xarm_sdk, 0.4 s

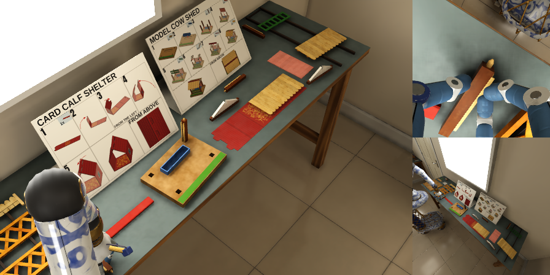R 344 -174 13, 1 0 -100, -2 100 0, 11, tips 0 -20 145, 5 9 141, -6 8 141. Base. Camera -267 61 1207, 45 -49 -75, -73 -68 0
arm.set_servo_cartesian([343.6, -173.9, 13.3, -179.9, 0.6, -178.7])
arm.set_gripper_position(66)
arm.move_thumb(0.0, -20.3, 145.2)
arm.move_index(5.4, 8.6, 140.9)
arm.move_middle(-5.7, 8.5, 141.1)
base.move(0.0, 0.0, 0.0)

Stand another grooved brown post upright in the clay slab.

arm.set_servo_cartesian([343.6, -176.1, 31.1, -179.8, 0.8, -179.7])
arm.set_gripper_position(0)
arm.move_thumb(0.0, 0.5, 134.3)
arm.move_index(-8.1, -4.6, 130.3)
arm.move_middle(8.2, -4.6, 129.8)
